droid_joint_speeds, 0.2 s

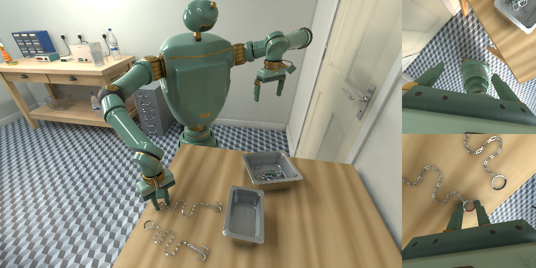R joints 100 43 -110 64 121 -80 28, 615 -367 13, 5 1 -100, 25 -97 0, 28. L joints 124 47 -96 118 145 -112 107, 434 189 227, 0 0 -100, 0 -100 0, 110. Torso joints 252. Camera 1069 -379 585, -77 29 -56, 39 92 -5

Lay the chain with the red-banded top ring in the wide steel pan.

[0.12, 0.04, 0.01, 0.09, 0.06, -0.14, 0.09, 0.83, 0.00, 0.00, 0.00, 0.01, 0.00, 0.00, 0.00, 0.00, 0.000]
